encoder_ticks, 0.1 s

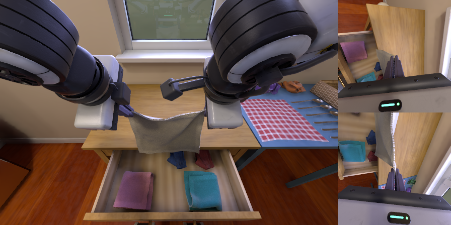R joints 125 28 -96 128 -88 94 10, 401 -118 1043, 50 -17 -85, 86 0 51, 3. L joints 123 39 -94 134 89 -87 5, 399 120 1043, 52 0 -86, 86 -1 52, 4. Torso joints 318. Base. Head 0 45. Camera 151 0 1290, 71 0 -71, 0 -100 0
3473,2370,952,3508,1049,3119,2160,3,3451,2492,980,3573,3065,1058,2100,4,318,0,0,2048,2047,2560

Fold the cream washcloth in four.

3460,2369,913,3459,982,3092,2118,3,3430,2488,947,3522,2997,1083,2058,6,318,0,0,2048,2047,2560
